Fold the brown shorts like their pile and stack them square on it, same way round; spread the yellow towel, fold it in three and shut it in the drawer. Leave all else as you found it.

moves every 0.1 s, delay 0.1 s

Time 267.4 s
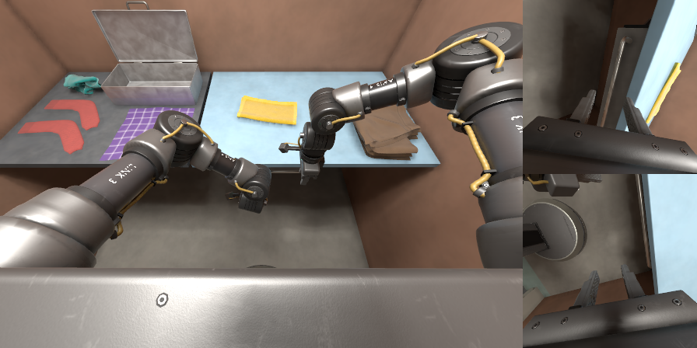C557 R538647341500600503504497600040e588544330 L494673355501562578501422562050e452586325 E500557

L507517510519499500496e518529483
L507517511518500500500e520524482
L507516510517500500500e520522482
L504510507512500500500
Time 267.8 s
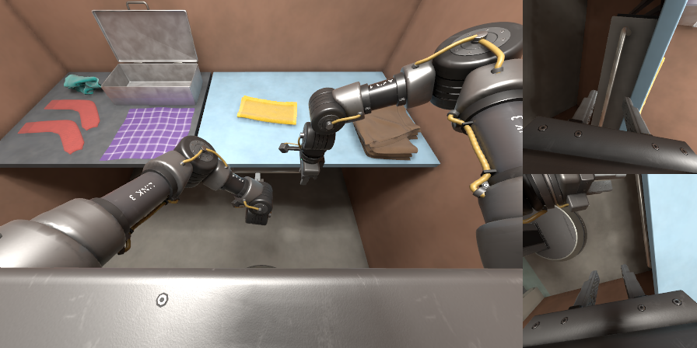C557 R538647341500600503505497600040e587544330 L497679359500543590501410543046e458595320 E500557

hold
hold
hold
hold
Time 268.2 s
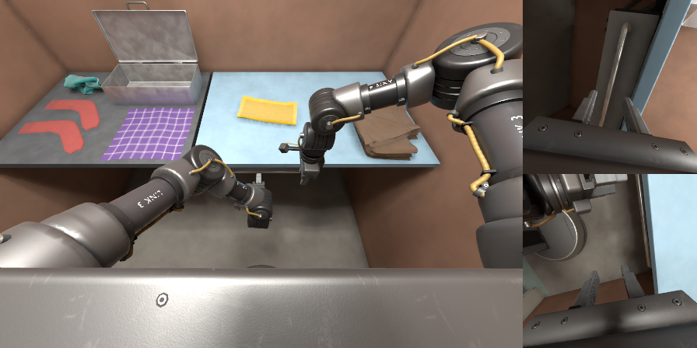C557 R538648341500600503505497600040e587544330 L498681360500536593501407536046e461599316 E500557

hold
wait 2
L500503512500500500496e502497502
L499507524500500500492e503495502
L500508529e503496501
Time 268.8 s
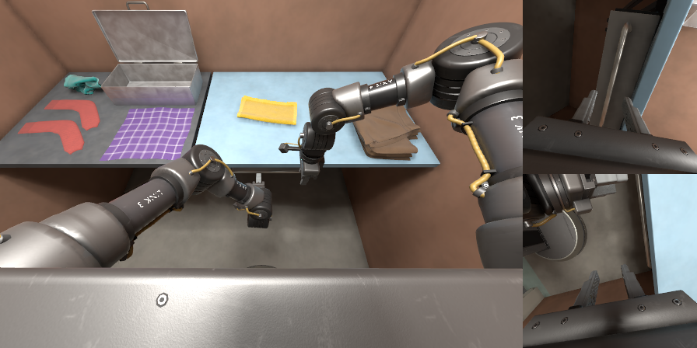C557 R538648341500600503504497600040e587544330 L498681361500536593500407536046e461598317 E500557

L500508525e500500500
L500507520e496503500
L500505517e493504500
L500503512e494503500
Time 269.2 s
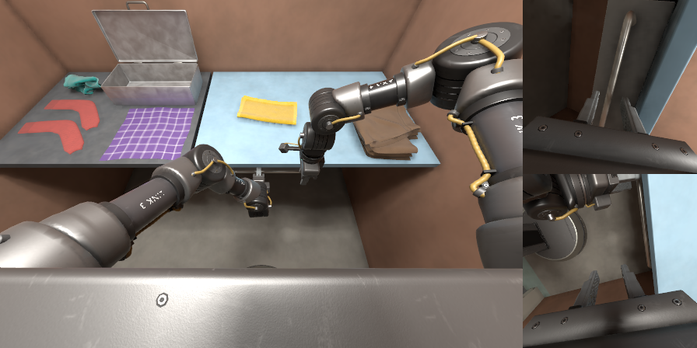C557 R538647341500600503504497600040e587544330 L497685372500536593501407536038e462598317 E500557

L500502508500500499497e497502500
L500502504e499502499
hold
hold
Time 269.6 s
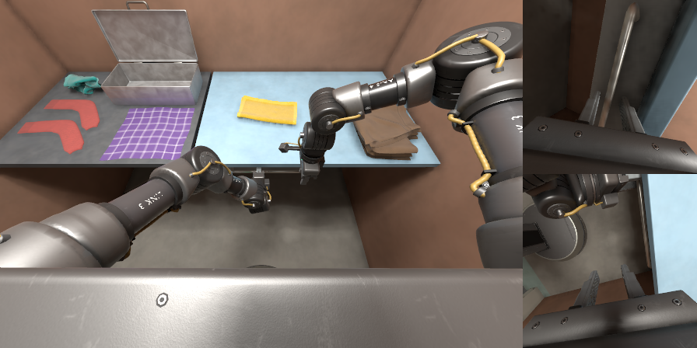C557 R538647341500600503505497600040e587544330 L498686376500536593500407536035e460599316 E500557

L500500499500500500465
hold
hold
L500497501
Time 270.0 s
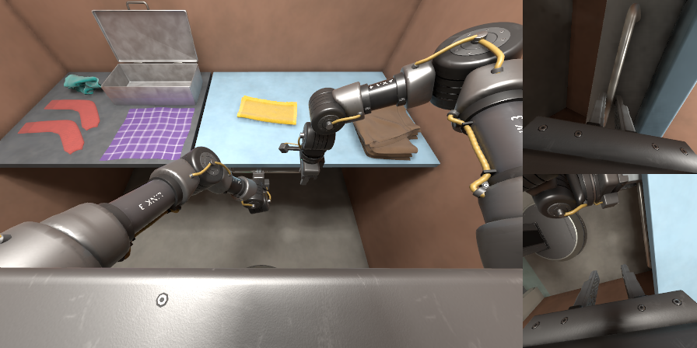C557 R538648341500600503505497600040e587544330 L497687375500536593500407536012e460600316 E500557

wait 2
L500497499
L500497497
L500497494e493500502
L500497490e492501502
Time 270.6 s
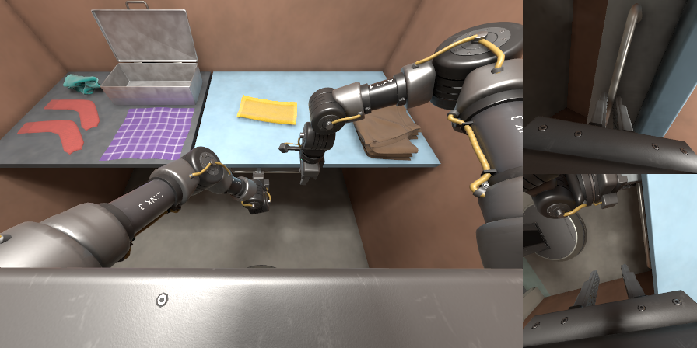C557 R538648341500600503505497600040e587544330 L497686375500537593500407537012e460599316 E500557

L500497485e493501501
L500497481
L500497476500500500500
L500497474
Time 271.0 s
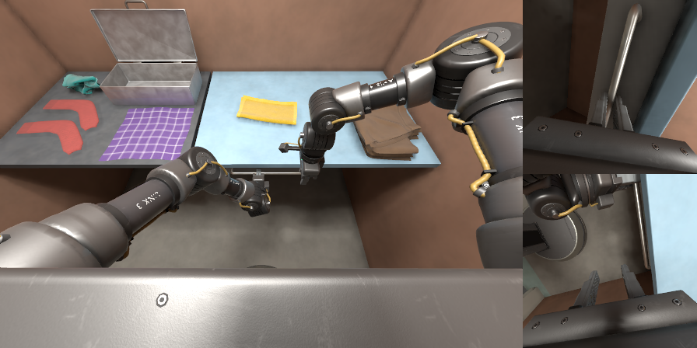C557 R538648341500600503505497600040e587544329 L497686371500536593500407536012e458600315 E500557

L500497475
L500497478
L500497483
hold
